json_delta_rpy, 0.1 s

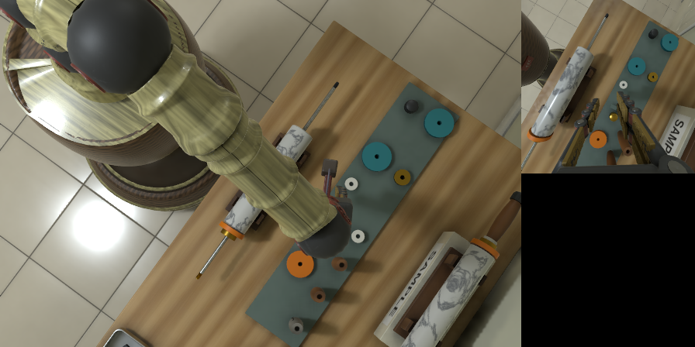R 526 20 140, -4 25 -97, 87 49 9, 37. Base. Camera 467 -99 1352, -6 7 -100, 83 56 -1

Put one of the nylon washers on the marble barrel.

{"arm": {"position": {"x": 6.1, "y": 13.0, "z": -3.9}, "rotation": {"roll": -3.6, "pitch": -1.1, "yaw": 2.0}}}
